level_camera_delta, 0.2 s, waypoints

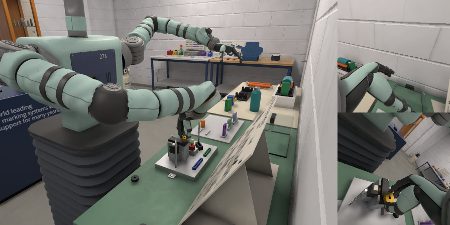R 52 358 690, 0 100 -1, -43 1 90, 18, tips 12 22 104, 20 53 105, 5 52 105. L 288 129 1009, 12 64 -76, -99 0 -15, 81, tips 13 9 104, 18 -86 105, 4 -88 105. Base. Camera 469, -1 36 93, 100 2 0

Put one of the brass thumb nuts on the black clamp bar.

R499501497501553500485t502511497i499492498m500498499 L500500499500500500500t500500500i500498500m500500500 B500500500
